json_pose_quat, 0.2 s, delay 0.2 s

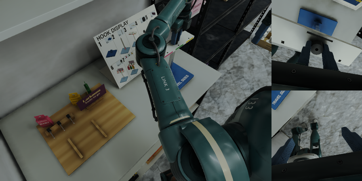R 351 -224 376, 0 0 -100, 0 -100 0, 110. L 571 17 256, 0 0 -100, 55 -83 0, 25. Base. Camera 3 365 756, 56 -15 -81, -28 -96 -2
{"right": {"position": [0.351, -0.224, 0.376], "rotation": [0.000, -1.000, 0.000, 0.000], "gripper": 0.110}, "left": {"position": [0.571, 0.017, 0.256], "rotation": [0.002, -0.957, -0.290, 0.000], "gripper": 0.025}, "base": [0.000, 0.000, 0.000]}

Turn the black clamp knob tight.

{"left": {"rotation": [0.002, -0.953, -0.303, 0.000], "gripper": 0.037}}
